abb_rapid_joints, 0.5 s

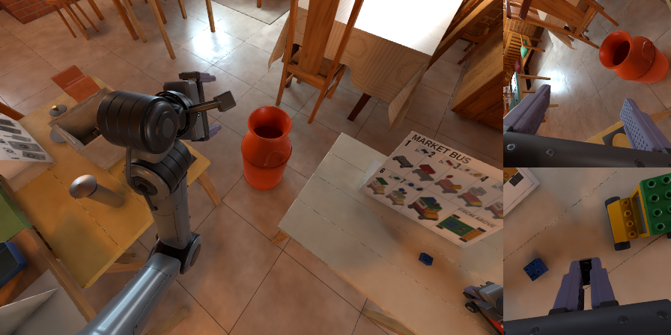R joints 48 119 -111 110 -18 -14 -37, 96 -695 95, 13 -31 -94, -92 -39 0, 15. L joints 35 -9 -17 126 5 -110 100, 540 74 481, 74 -27 -61, -64 -2 -77, 94. Torso joints 426. Base. Camera 222 -3 798, 44 -2 -90, -5 -100 0
T_ROB_R: MoveAbsJ [48.5,119.4,-111.0,109.7,-18.0,-13.9,-37.1], vmax, fine, tool0;
T_ROB_R: g_MoveTo 14.6;
T_ROB_L: MoveAbsJ [35.3,-9.3,-17.2,126.1,5.4,-110.2,100.5], vmax, fine, tool0;
T_ROB_L: g_MoveTo 94.0;
Set_torso [426.1];
Set_base [0.0,0.0,0.0];

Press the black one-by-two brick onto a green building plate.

T_ROB_R: MoveAbsJ [46.7,125.5,-110.2,98.6,-16.4,2.8,-45.5], vmax, fine, tool0;
T_ROB_R: g_MoveTo 0.0;
T_ROB_L: MoveAbsJ [35.4,-9.3,-17.2,126.1,5.4,-110.2,100.5], vmax, fine, tool0;
Set_base [-0.1,-0.1,0.0];
